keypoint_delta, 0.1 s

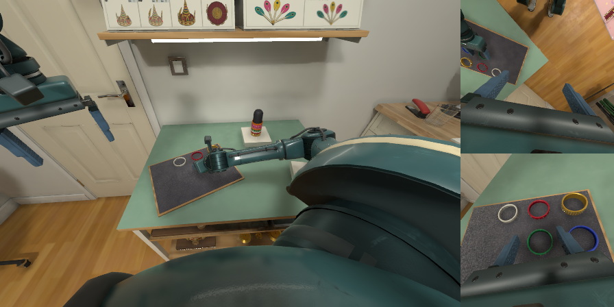R -125 504 480, -43 67 60, 81 0 58, 74. L -317 202 239, 0 100 0, -78 0 -62, 110. Base. Head -38 43. Camera 1353, 0 68 73, 100 0 0

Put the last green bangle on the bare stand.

R501516500499500500499500500 B500500500
